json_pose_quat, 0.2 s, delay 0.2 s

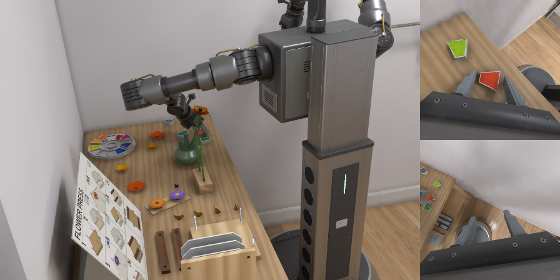R 467 -108 364, 37 10 -92, 48 -87 10, 59. L 453 312 26, 28 -53 -80, -88 -47 0, 59. Base. Camera -1322 848 962, 84 -27 -47, -34 -94 -6
{"right": {"position": [0.467, -0.108, 0.364], "rotation": [0.001, -0.947, -0.252, -0.197], "gripper": 0.059}, "left": {"position": [0.453, 0.312, 0.026], "rotation": [0.162, 0.815, -0.486, 0.272], "gripper": 0.059}, "base": [0.000, 0.000, 0.000]}

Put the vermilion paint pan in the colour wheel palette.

{"right": {"rotation": [0.000, -0.947, -0.252, -0.198]}, "left": {"position": [0.453, 0.312, 0.022], "rotation": [0.162, 0.814, -0.486, 0.272]}}
